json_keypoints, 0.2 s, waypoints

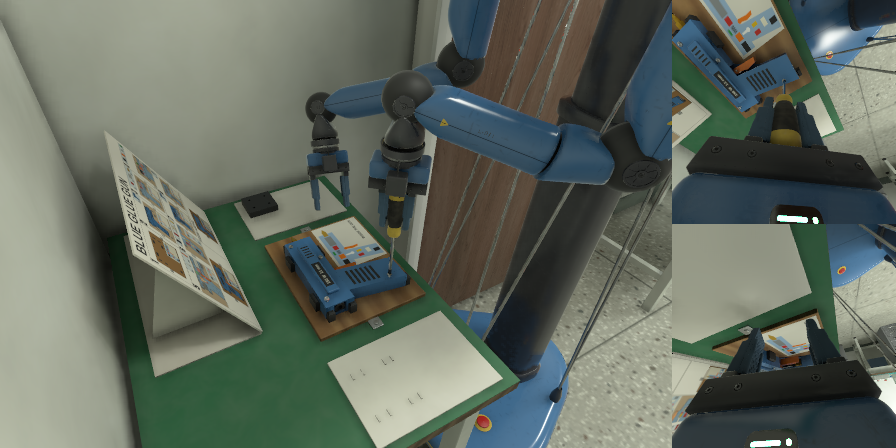R 365 -247 827, 9 49 -87, -98 18 0, 60. L 345 18 964, 1 0 -100, -81 59 0, 30. Base. Camera 661 542 1432, -28 -73 -62, -93 37 -1
{"right": {"points": [354.7, -306.1, 931.0, 404.6, -254.2, 827.0, 326.0, -239.7, 827.3]}, "left": {"points": [344.5, 18.2, 1083.8, 325.2, 33.1, 963.7, 365.6, 3.7, 963.9]}, "base": [0.0, 0.0, 0.000]}

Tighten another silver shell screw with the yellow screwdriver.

{"right": {"points": [355.6, -306.2, 930.8, 405.4, -254.4, 826.7, 326.8, -239.9, 827.0]}, "left": {"points": [344.8, 18.9, 1080.6, 341.4, 27.7, 960.5, 349.8, 9.6, 960.6]}}
